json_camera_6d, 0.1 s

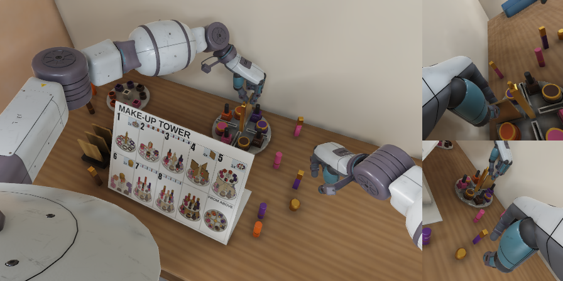R 288 105 857, 1 60 80, -19 -79 59, 14, tips 22 34 153, 23 82 155, 9 54 93. L 133 -143 1105, 10 62 78, -97 -12 22, 0, tips 21 -46 152, 25 -67 155, 9 -55 79. Base. Camera 923, -1 -60 -80
{"right": {"position": [0.288, 0.105, 0.857], "rotation": [-0.982, 0.153, -0.106, -0.186, -0.786, 0.589], "gripper": 0.014, "thumb": [0.022, 0.034, 0.153], "index": [0.023, 0.082, 0.155], "middle": [0.009, 0.054, 0.093]}, "left": {"position": [0.133, -0.143, 1.105], "rotation": [-0.227, 0.775, -0.590, -0.968, -0.115, 0.222], "gripper": 0.000, "thumb": [0.021, -0.046, 0.152], "index": [0.025, -0.067, 0.155], "middle": [0.009, -0.055, 0.079]}, "base": [0.000, 0.000, 0.000]}

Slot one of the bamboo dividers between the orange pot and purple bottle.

{"right": {"position": [0.289, 0.105, 0.857], "rotation": [-0.982, 0.153, -0.106, -0.186, -0.786, 0.589], "gripper": 0.013, "thumb": [0.022, 0.034, 0.153], "index": [0.023, 0.082, 0.155], "middle": [0.009, 0.054, 0.093]}, "left": {"position": [0.133, -0.139, 1.110], "rotation": [-0.227, 0.775, -0.590, -0.968, -0.115, 0.222], "gripper": 0.000, "thumb": [0.023, -0.059, 0.148], "index": [0.027, -0.053, 0.150], "middle": [0.009, -0.055, 0.079]}, "base": [0.000, 0.000, 0.000]}
